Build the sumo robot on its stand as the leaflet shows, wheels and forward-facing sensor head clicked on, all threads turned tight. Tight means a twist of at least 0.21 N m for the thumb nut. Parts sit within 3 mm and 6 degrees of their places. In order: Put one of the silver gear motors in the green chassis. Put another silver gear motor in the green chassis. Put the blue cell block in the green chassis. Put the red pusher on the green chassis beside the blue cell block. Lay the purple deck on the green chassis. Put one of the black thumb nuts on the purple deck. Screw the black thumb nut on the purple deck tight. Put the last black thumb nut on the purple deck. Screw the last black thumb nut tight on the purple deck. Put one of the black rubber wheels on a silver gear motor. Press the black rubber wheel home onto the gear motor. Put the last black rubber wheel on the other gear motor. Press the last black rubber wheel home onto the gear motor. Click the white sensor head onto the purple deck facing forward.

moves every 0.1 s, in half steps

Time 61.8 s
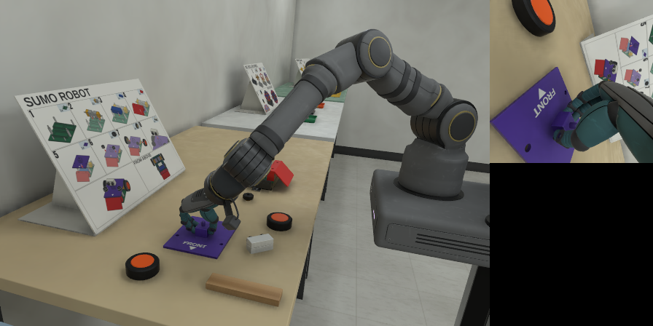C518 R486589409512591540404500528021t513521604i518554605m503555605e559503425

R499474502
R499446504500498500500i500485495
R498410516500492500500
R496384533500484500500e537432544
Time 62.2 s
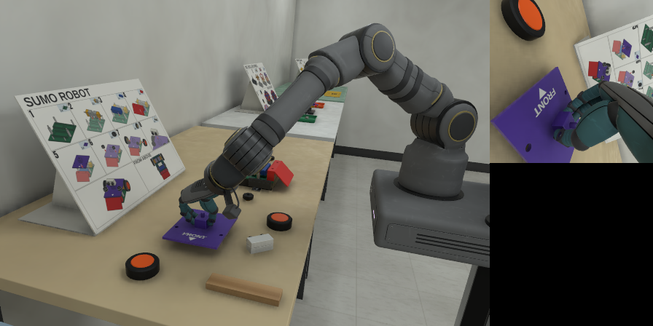C518 R485583409511591541404500527021t513522604i518554605m503555605e561499427

R493366555500478500500e549422558
R490360573500472500500
R488362589500464500500
R491370601500458500500
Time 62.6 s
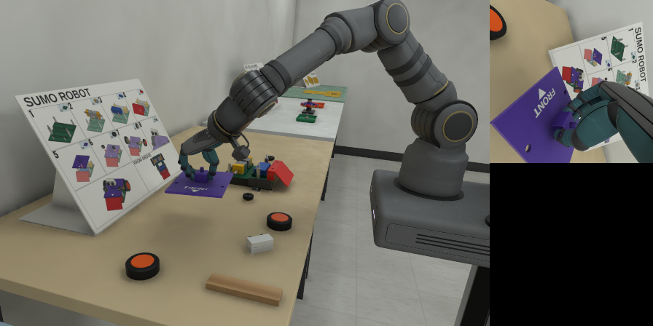C518 R484561420505591542401500512021t513522604i518554605m503555605e570486437

R495382607500454500500
R502396605502450501500
R506414598502450501500
R509432591502452501500
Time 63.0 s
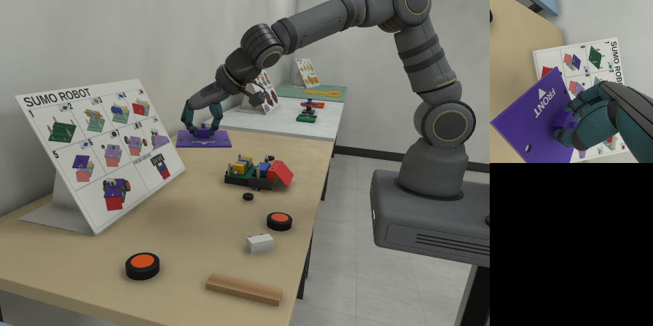C518 R483543436494591542401500485021t513522604i518554605m503555605e583477447

R511448581500456500500
R514460573500460500500
R516470566500462500500
R520476563500464500500
